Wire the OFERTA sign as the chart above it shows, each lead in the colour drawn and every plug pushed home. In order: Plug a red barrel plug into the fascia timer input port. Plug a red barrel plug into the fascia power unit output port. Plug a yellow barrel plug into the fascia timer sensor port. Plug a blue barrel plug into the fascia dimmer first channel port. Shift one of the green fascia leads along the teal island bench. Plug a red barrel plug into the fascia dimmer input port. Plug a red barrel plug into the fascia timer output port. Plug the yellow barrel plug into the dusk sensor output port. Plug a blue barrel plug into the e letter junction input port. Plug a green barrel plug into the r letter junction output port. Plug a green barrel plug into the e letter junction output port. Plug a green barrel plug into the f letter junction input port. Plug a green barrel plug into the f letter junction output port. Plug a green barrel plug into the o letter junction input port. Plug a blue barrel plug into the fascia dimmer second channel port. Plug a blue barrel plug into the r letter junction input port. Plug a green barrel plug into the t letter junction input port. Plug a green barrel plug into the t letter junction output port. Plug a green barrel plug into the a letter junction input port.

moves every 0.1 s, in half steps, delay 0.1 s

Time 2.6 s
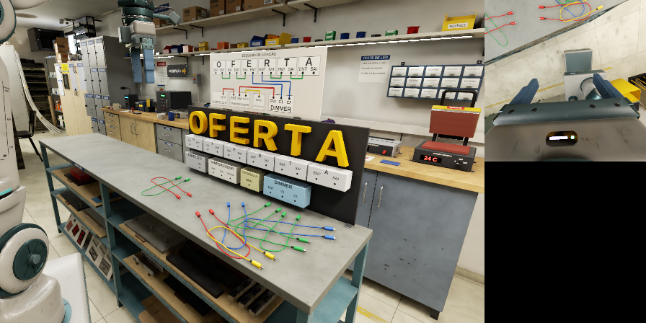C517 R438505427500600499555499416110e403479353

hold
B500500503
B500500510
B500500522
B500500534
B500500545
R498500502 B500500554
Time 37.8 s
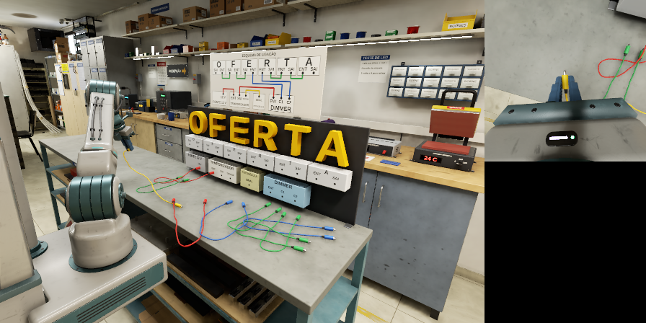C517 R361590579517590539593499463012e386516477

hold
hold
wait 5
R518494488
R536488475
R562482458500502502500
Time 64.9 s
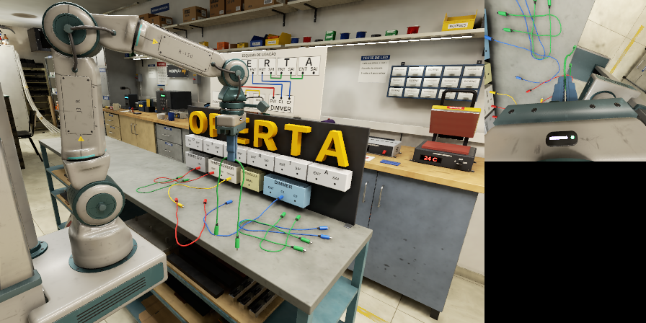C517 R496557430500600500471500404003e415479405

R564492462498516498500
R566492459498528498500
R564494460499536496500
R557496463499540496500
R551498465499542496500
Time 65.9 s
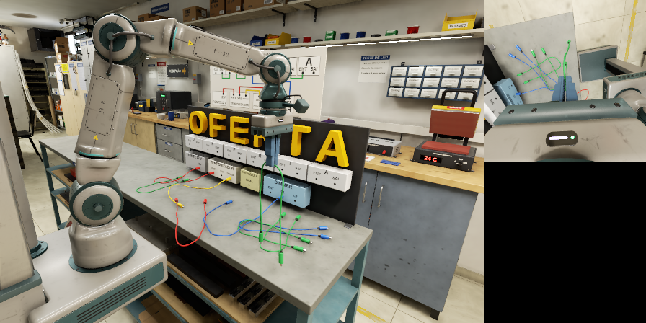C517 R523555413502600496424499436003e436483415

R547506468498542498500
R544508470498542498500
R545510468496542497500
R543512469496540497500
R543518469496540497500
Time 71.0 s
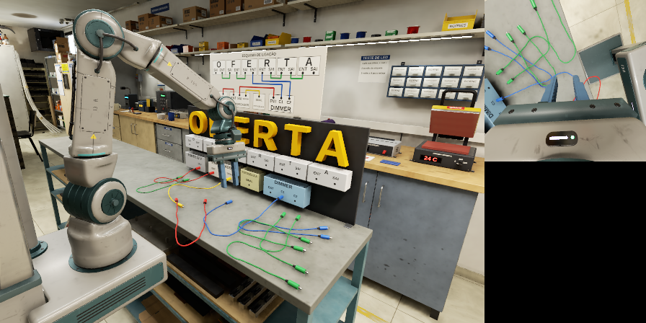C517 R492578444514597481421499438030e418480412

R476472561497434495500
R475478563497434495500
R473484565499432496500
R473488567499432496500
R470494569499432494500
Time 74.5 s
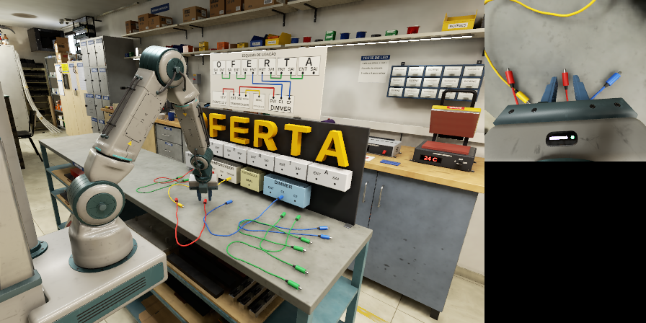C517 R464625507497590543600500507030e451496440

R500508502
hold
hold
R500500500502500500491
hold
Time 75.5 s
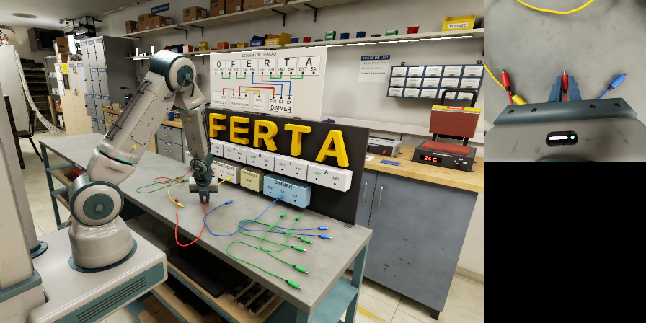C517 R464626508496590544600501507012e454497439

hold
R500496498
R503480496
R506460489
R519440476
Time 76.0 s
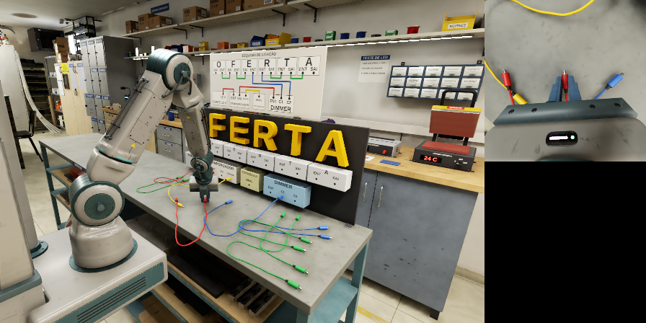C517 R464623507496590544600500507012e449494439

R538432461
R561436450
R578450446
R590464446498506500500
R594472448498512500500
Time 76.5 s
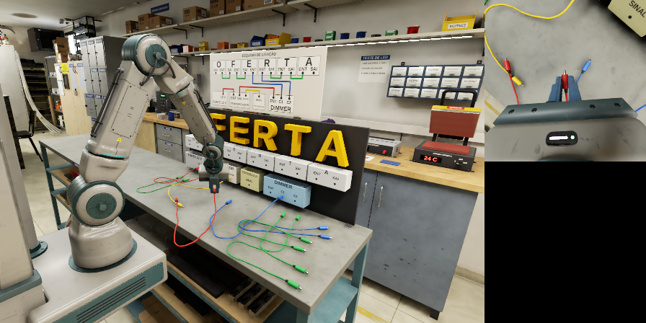C517 R480608495497590544600501506012e440488430

R586480459500524500500
R580488475500532500500
R573494498500538500500
R569498515500538500500e508512529
R567500523500540498500
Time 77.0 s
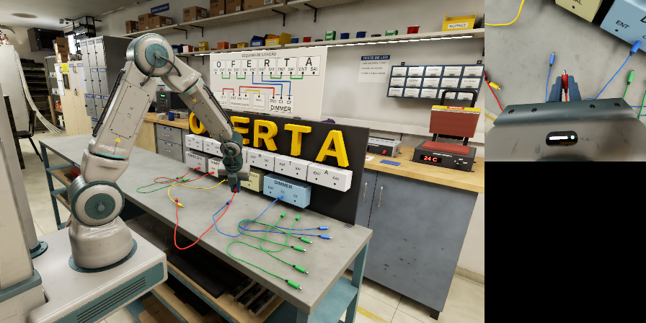C517 R500605490508590543598501479012e443489431

R567500525500538498500
R569498526500538498500
R567502527500538500500
R559516528500540500500
R551530529500538500500
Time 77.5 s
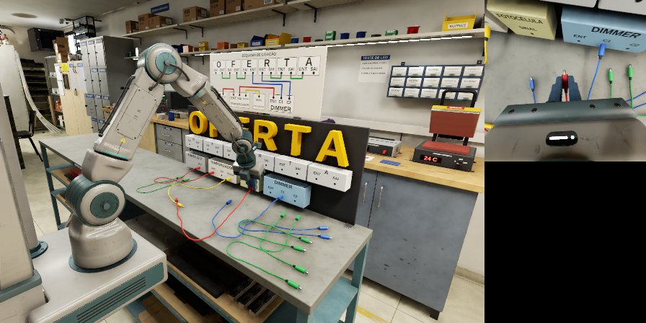C517 R516607497522590537585500448012e446495442

R542544532500532500500
R538550533498524498500
R530542532498514498500
R525526528
hold
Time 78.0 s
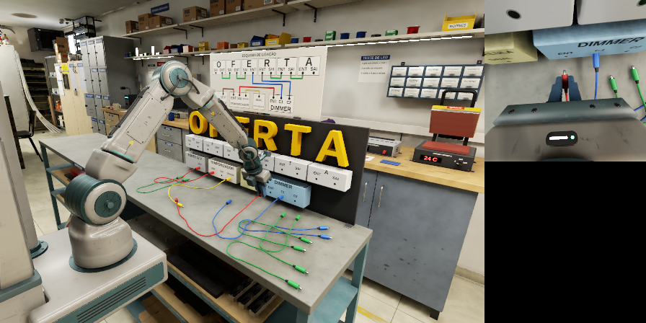C517 R525617505529590531574499433012e450504455

R506502503502500500500
hold
hold
R500500502
R509498505
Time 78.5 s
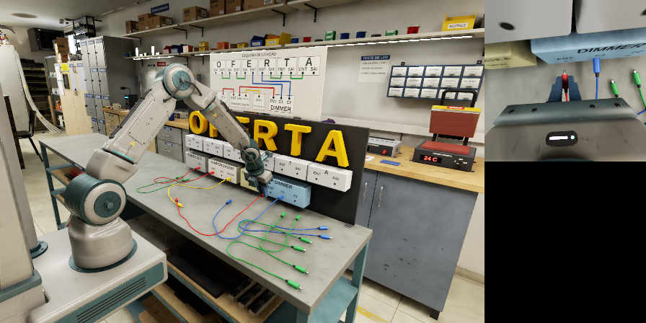C517 R526617505529590532574500433012e451505455

R519498507500500498500
R521498509
R515500510
R510500514
R512500516
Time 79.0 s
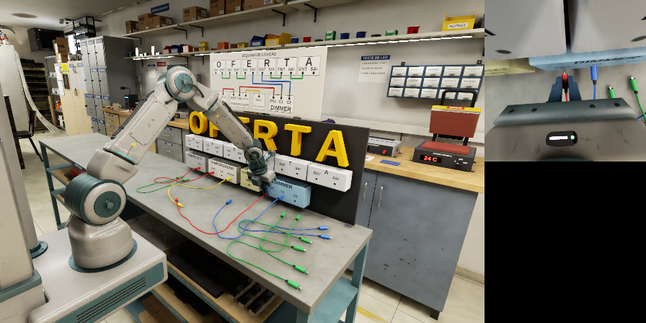C517 R530617508529590532574499433012e453507457

R516500516
R520500519
R516500518
R514500514
R504498503
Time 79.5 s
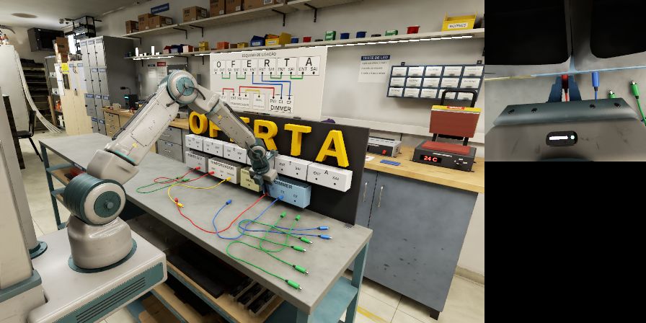C517 R531617509529591531574499433012e453509460

R499498496
R497498495
R497498495
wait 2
R502498500
R503498505500500500519
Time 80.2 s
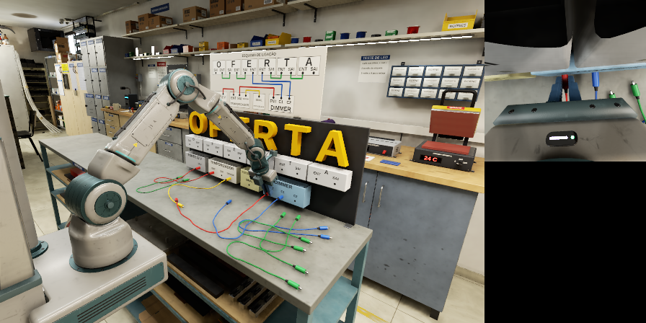C517 R531617509530590532574499433012e453508458

R502498500
R497498495
R493500493
R495496495
R493484493
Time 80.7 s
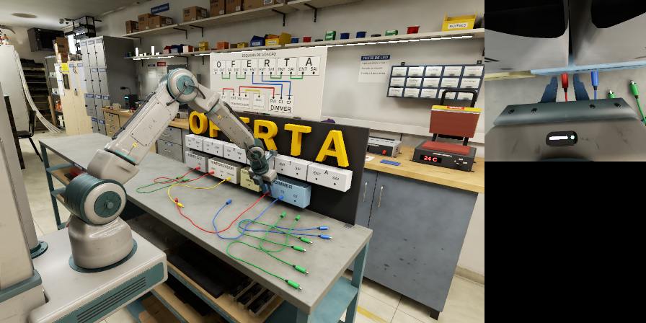C517 R531617509530590532574499433031e453508458

R484466488
R458452482500494500500e459460478
R432452481500488502500
R407468487500478502500
R392486493500470500500
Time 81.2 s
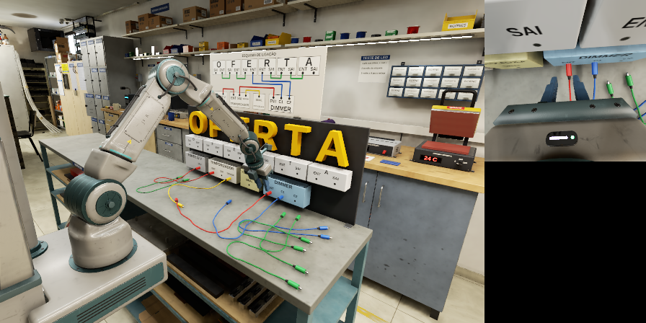C517 R521608505528590534578500437031e444498451

R387498497500462500500
R387500497498460500500
R389500497498460502500
R387500499500460502500
R389500499500462502500
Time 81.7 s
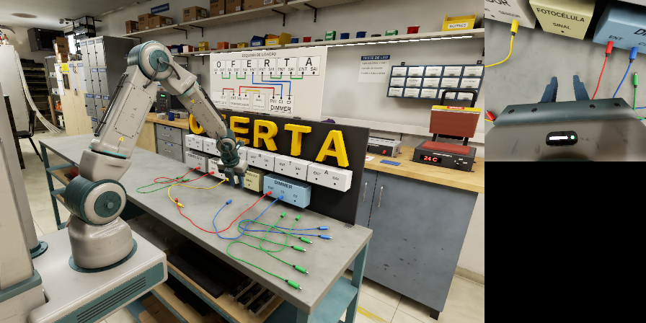C517 R493607505515590541594499466031e437489439

R389500497500462500500
R387502499500460500500
R387502497500460502500
R389502497500460502500
R389504497498460502500
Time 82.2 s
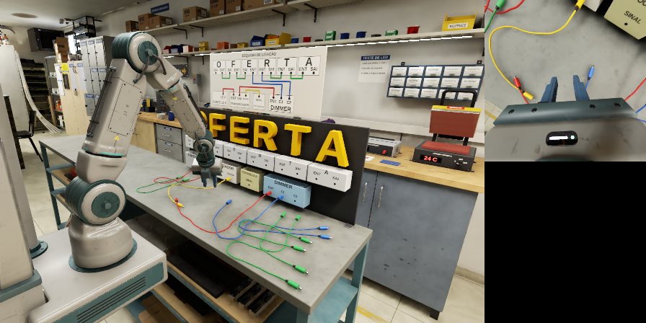C517 R465607504501590544600500499031e432485432

R387506497498464500500
R387512497500468500500
R403526501500476502500
R426540506500484502500e512512528
R458546510
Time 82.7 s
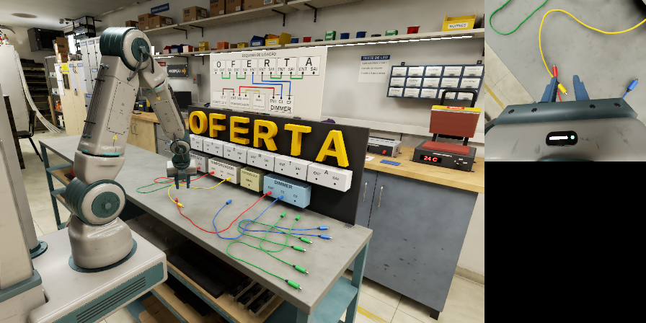C517 R438611504489590542597500526031e429485433

R481540509
R495522505500500500500
R500508502
hold
hold
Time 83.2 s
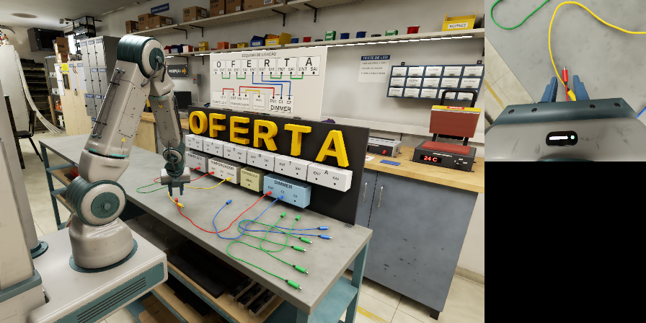C517 R434617506488590541596500528031e434488437

hold
R499508504492500499487
R497518508484500496500
R494526511483500494500
R497528510487500494500
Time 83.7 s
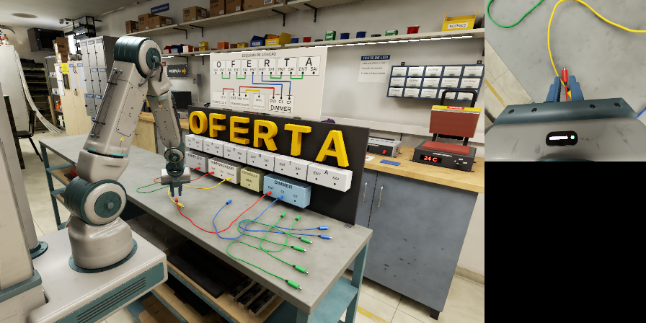C517 R434620507489593535596501528018e428489443

R501526506
R499522508
R499516504
R499510504
R498506502
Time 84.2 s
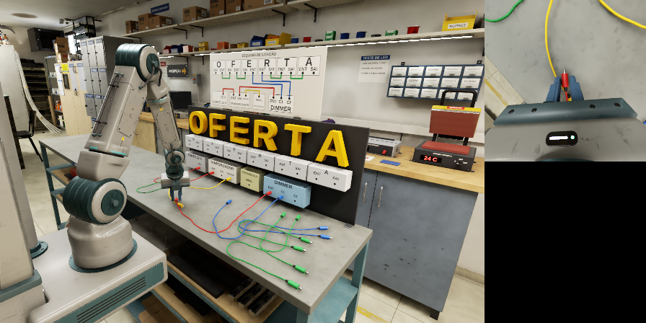C517 R433625509491595531596500528018e429492449

hold
hold
hold
R500500500500500500483
hold
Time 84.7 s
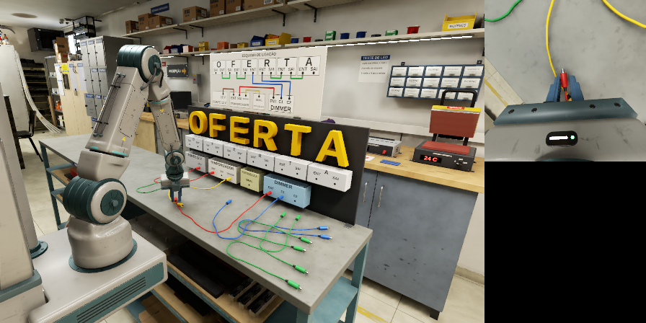C517 R433626509491595531596500528018e429492449

hold
hold
hold
hold
R502480500
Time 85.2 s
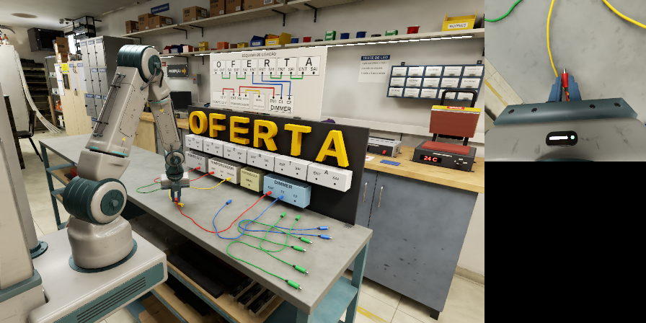C517 R433626509491595531596500528012e429492449

R506456501500502500500
R513426506502512500500
R523410511502522500500
R531410522504530501500
R538424531504536501500
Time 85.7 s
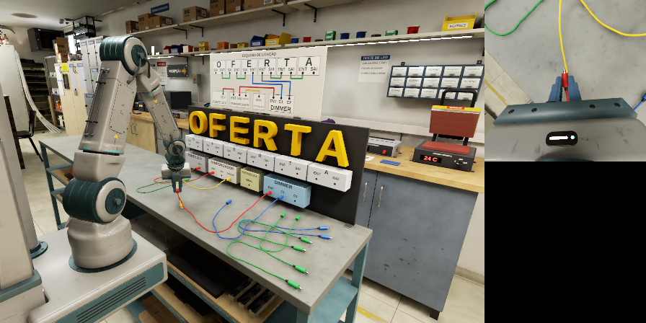C517 R437610510494594533598500518012e417486439

R544442546504540501500
R547456557504542501500
R548480565504542501500
R547502569504540499500
R547516571506540499500
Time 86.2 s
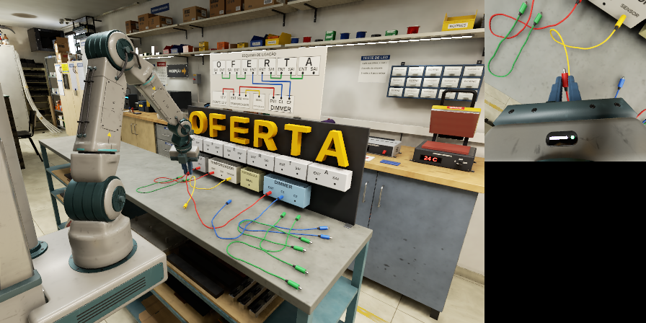C517 R448599523506593536599500484012e413488445

R545516573506540497500e474538575
R545516571506540497500
R545518573505540497500
R545524571504542499500
R545532567504540499500
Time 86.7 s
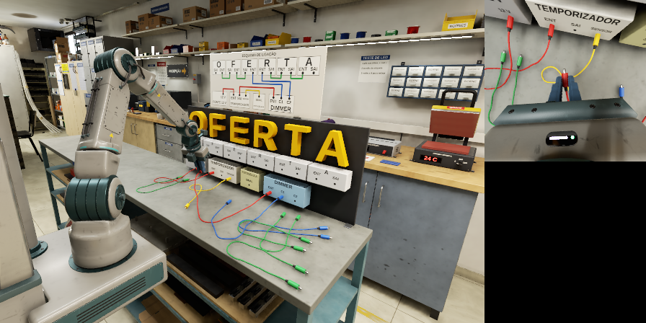C517 R460604541521591535587499451012e407499464

R543548558505532497500
R542560548503522496500
R537550537502512498500
R530530528
R518512517
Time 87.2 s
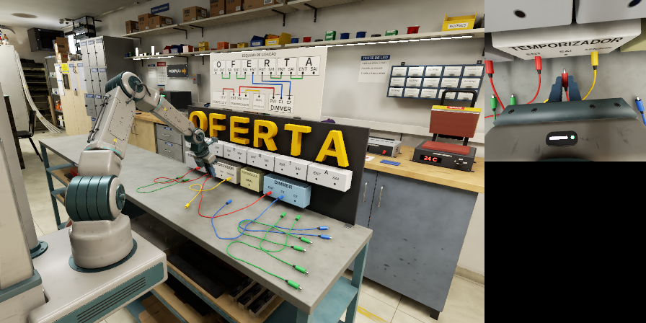C517 R470616554530590531574499433012e407514479

hold
hold
hold
hold
R508500503495502503500
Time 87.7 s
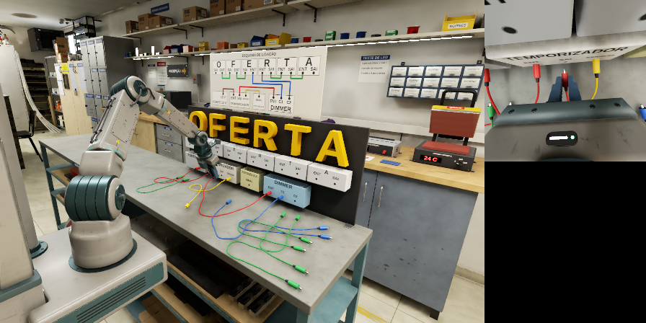C517 R471617556530590532575499433012e408514479

R515500506491502509500
R517502508
R515500510
R511500512
R512498516
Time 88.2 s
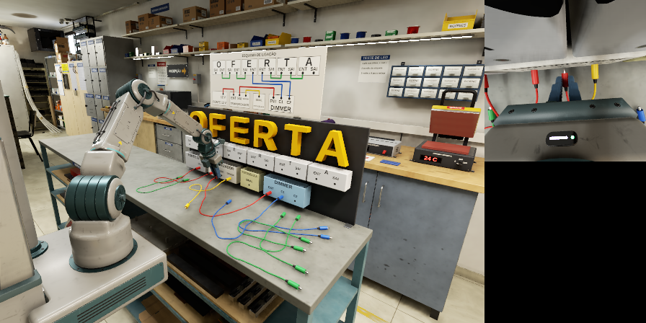C517 R474617558526592528574499433012e411518482

R516500518
R519500521
R517500521
R510500514
R505500507
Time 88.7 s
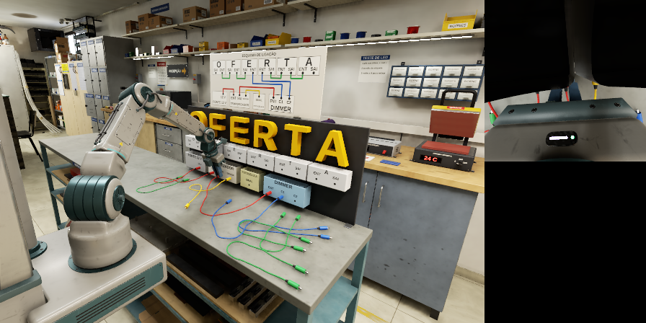C517 R476617559525593526574499433012e413520484

R498500500
R498500498
R498500498
R500500498500500500500
hold
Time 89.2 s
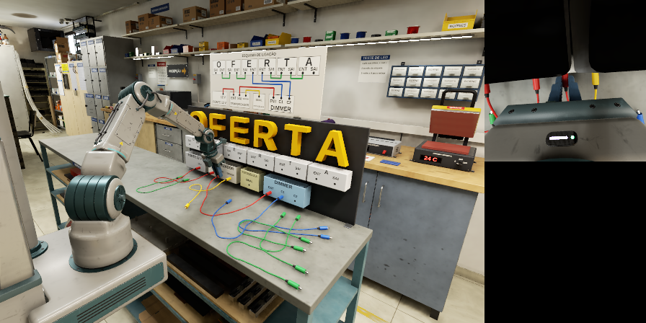C517 R476617559526592528574499433012e412518483

R500500498
hold
R500500498500500500518
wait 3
R498496500
R495480495
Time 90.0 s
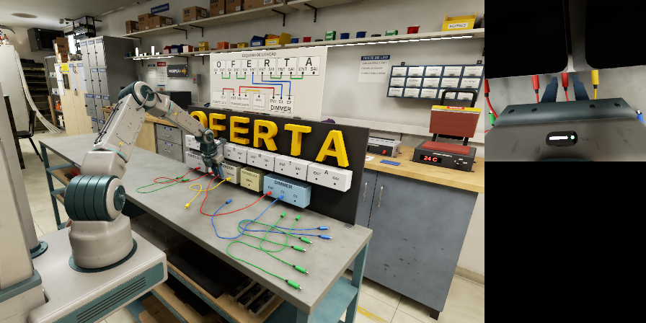C517 R476617559526592528574499433030e412518482

R489460488500504500500e476482487
R488430484500520500500
R487414480500540500500
R486416472500556498500
R485432464500564498500
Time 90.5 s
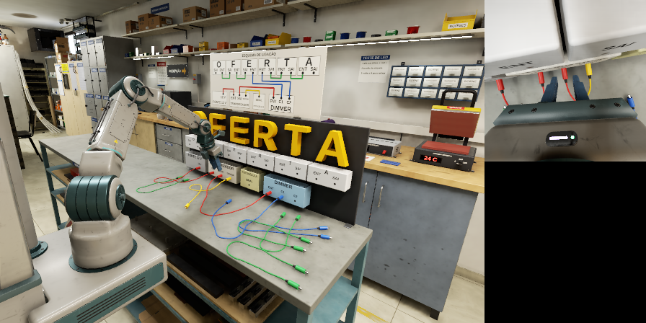C517 R473602556531592523561499421030e401514479

R482452453500568498500
R481468445500568498500
R476480436498568498500
R475486434498568498500e441522502
R473492434498570498500e447526503
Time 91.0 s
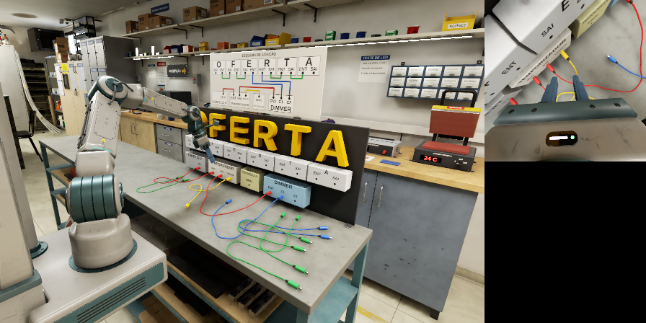C517 R468592542540591502507499400030e386516477

R473496434500570498500e455526504
R473500432498568498500e463526503
R471502431498568500500e469524506
R471506433498568500500
R470510435498568500500
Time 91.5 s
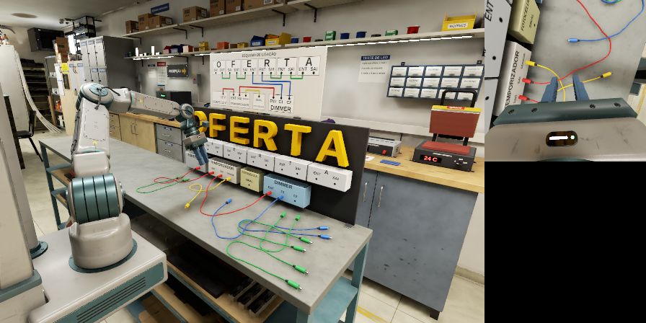C517 R461591526536591479450500414030e376522478

R470514435498568500500
R470518437498568500500
R472524440498568500500
R473532444498568500500
R474544450498568500500e497538522
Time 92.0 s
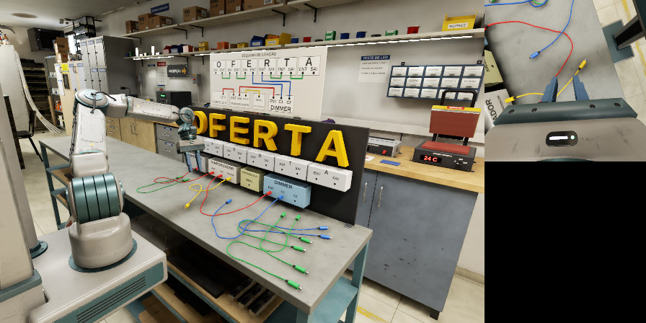C517 R453595510519590461410500457030e373527480

R478558457498566500500
R483574463498556500500
R488580470498542500500
R493570479498524502500
R498550486
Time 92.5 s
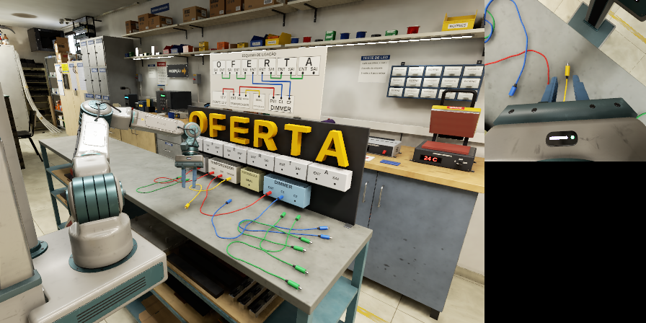C517 R448612500499589455400501503030e374537486

R499526492
hold
R500500500
R502500500
hold
R499508496500496498505
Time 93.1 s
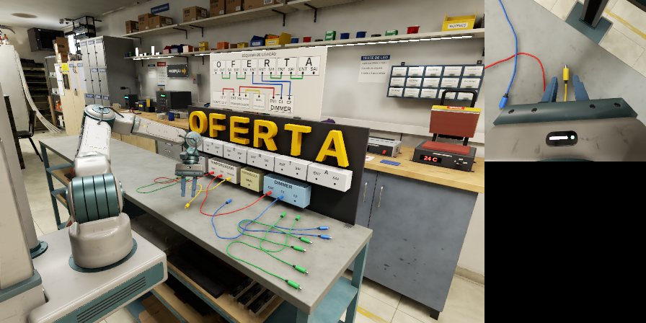C517 R448617499498589455400500505030e375539487

R497520490500488498500
R496530485500484500500
R498534486500488500500
R500532486500494500500e492518503
R499526490
